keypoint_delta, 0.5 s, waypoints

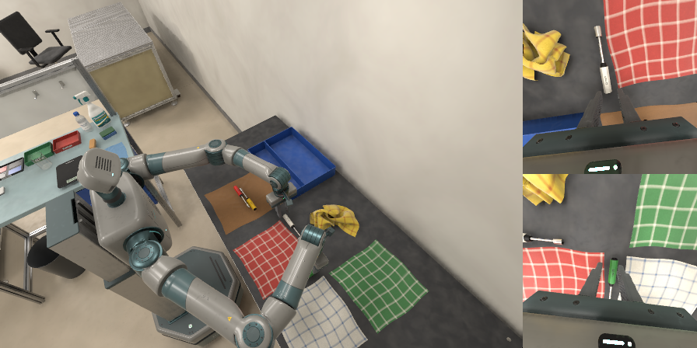R 59 1098 403, 0 100 0, 46 0 -89, 36. L -44 1096 662, -1 100 -1, -86 -1 -50, 36. Base. Camera 1150, -10 77 63, 99 13 0

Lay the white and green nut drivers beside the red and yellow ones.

R507538491496501498502501501 L506538494503500500503499500 B500500500
